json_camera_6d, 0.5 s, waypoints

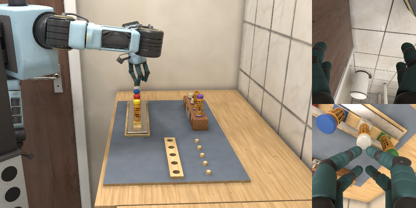R -68 -108 1489, 15 89 43, -54 -29 79, 5, tips 19 -11 131, 19 11 131, -19 10 131, -19 -10 131. L -714 334 1665, -29 86 43, 7 47 -88, 112, tips 19 66 131, 19 -66 131, -19 -66 131, -19 66 131. Base. Camera 1463, 0 -94 -34
{"right": {"position": [-0.068, -0.108, 1.489], "rotation": [-0.830, 0.345, -0.439, -0.539, -0.289, 0.791], "gripper": 0.005, "thumb": [0.019, -0.011, 0.131], "index": [0.019, 0.011, 0.131], "middle": [-0.019, 0.010, 0.131], "ring": [-0.019, -0.010, 0.131]}, "left": {"position": [-0.714, 0.334, 1.665], "rotation": [0.954, 0.227, 0.197, 0.072, 0.465, -0.882], "gripper": 0.112, "thumb": [0.019, 0.066, 0.131], "index": [0.019, -0.066, 0.131], "middle": [-0.019, -0.066, 0.131], "ring": [-0.019, 0.066, 0.131]}, "base": [0.000, 0.000, 0.000]}

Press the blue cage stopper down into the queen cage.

{"right": {"position": [-0.067, -0.103, 1.473], "rotation": [-0.829, 0.346, -0.438, -0.539, -0.290, 0.791], "gripper": 0.004, "thumb": [0.019, -0.010, 0.132], "index": [0.019, 0.010, 0.131], "middle": [-0.019, 0.010, 0.131], "ring": [-0.019, -0.010, 0.131]}, "left": {"position": [-0.713, 0.334, 1.665], "rotation": [0.954, 0.220, 0.202, 0.079, 0.466, -0.881], "gripper": 0.112, "thumb": [0.019, 0.066, 0.131], "index": [0.019, -0.066, 0.131], "middle": [-0.019, -0.066, 0.131], "ring": [-0.019, 0.066, 0.131]}, "base": [0.000, 0.000, 0.000]}
